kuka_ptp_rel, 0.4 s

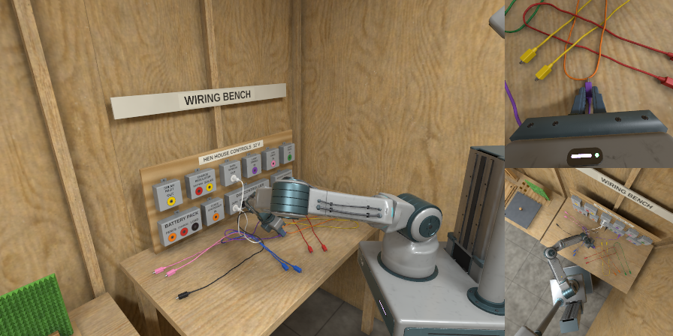R joints -19 72 -65 101 36 53 84, 441 -297 16, -42 -39 -82, -67 74 0, 12. Torso joints 518. Base. Camera 445 765 658, 9 -95 -31, -100 -8 -5

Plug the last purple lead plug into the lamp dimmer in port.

PTP_REL {A1 -1.72, A2 -5.20, A3 -4.67, A4 0.70, A5 -4.19, A6 4.04, A7 -1.26}
GRIP(0.0)
